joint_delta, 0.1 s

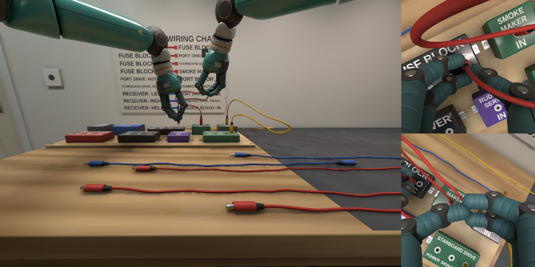R joints 122 45 -79 75 80 -66 116, 701 -27 157, 54 19 -82, 54 -83 16, 0, tips 0 -6 129, 12 3 130, -12 3 131. L joints 113 45 -73 64 -89 75 -74, 690 85 80, 26 -20 -94, -48 -88 5, 0, tips 0 8 144, 12 -12 147, -12 -2 144. Torso joints 396. Base. Head 0 13. Camera 191 0 125, 98 0 -22, 0 -100 0

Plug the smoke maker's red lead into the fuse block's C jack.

Rt500504497i500498499m500497498 L499487498479499499491500t500491496i500509496m500501499 B500500500
